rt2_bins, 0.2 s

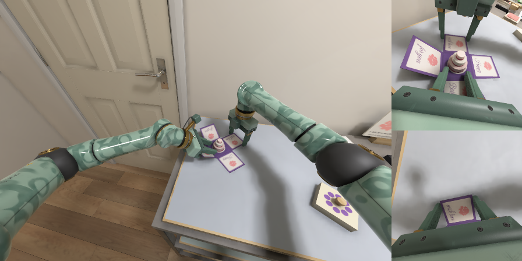R 649 -76 32, 2 -2 -100, -75 -66 0, 74. L 564 31 34, 39 -70 -60, -87 -49 0, 39. Base. Camera 206 18 447, 72 16 -67, 21 -98 0

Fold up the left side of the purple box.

0 127 128 132 128 128 128 93 128 128 128 128 128 128 165 128 128 128
